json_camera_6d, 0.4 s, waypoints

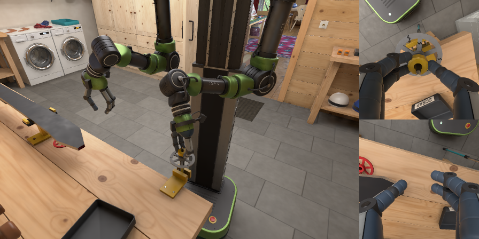R -307 -46 792, 0 83 56, 97 13 -20, 38, tips 0 -28 146, 12 27 147, -12 27 147. L 11 110 696, 0 83 56, 42 50 -75, 23, tips 0 21 145, 12 -19 146, -12 -20 146. Base. Camera 612, 0 -83 -56
{"right": {"position": [-0.307, -0.046, 0.792], "rotation": [0.238, -0.544, 0.805, 0.971, 0.133, -0.197], "gripper": 0.038, "thumb": [0.000, -0.028, 0.146], "index": [0.012, 0.027, 0.147], "middle": [-0.012, 0.027, 0.147]}, "left": {"position": [0.011, 0.110, 0.696], "rotation": [0.907, -0.232, 0.352, 0.422, 0.505, -0.753], "gripper": 0.023, "thumb": [0.000, 0.021, 0.145], "index": [0.012, -0.019, 0.146], "middle": [-0.012, -0.020, 0.146]}, "base": [0.000, 0.000, 0.000]}

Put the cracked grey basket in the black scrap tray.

{"right": {"position": [-0.254, -0.028, 0.771], "rotation": [0.094, -0.498, 0.862, 0.994, 0.003, -0.107], "gripper": 0.038, "thumb": [0.000, -0.028, 0.146], "index": [0.012, 0.027, 0.147], "middle": [-0.012, 0.027, 0.147]}, "left": {"position": [0.021, 0.074, 0.661], "rotation": [0.903, -0.238, 0.358, 0.430, 0.503, -0.750], "gripper": 0.008, "thumb": [0.000, 0.012, 0.142], "index": [0.012, -0.013, 0.144], "middle": [-0.012, -0.011, 0.144]}, "base": [0.000, 0.000, 0.000]}
